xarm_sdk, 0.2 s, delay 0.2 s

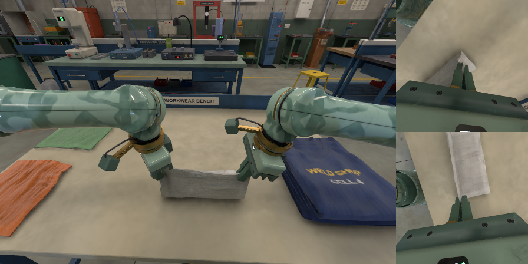R 467 -113 958, 13 26 -96, 99 -2 13, 3. L 478 105 950, 13 1 -99, 82 56 11, 3. Base. Head 0 36. Camera 199 0 1286, 81 0 -58, 0 -100 0
right.set_servo_cartesian([467.0, -112.9, 958.4, 172.0, -15.1, 90.9])
right.set_gripper_position(23)
left.set_servo_cartesian([477.8, 105.2, 949.9, 173.5, 3.7, 123.9])
left.set_gripper_position(24)
base.move(0.0, 0.0, 0.0)
head.move(-0.1, 35.6)

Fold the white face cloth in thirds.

right.set_servo_cartesian([428.0, -114.7, 924.0, 175.1, -14.8, 90.3])
right.set_gripper_position(1)
left.set_servo_cartesian([440.9, 106.5, 918.1, 175.7, 2.2, 123.9])
left.set_gripper_position(9)
base.move(0.0, 0.1, 0.0)
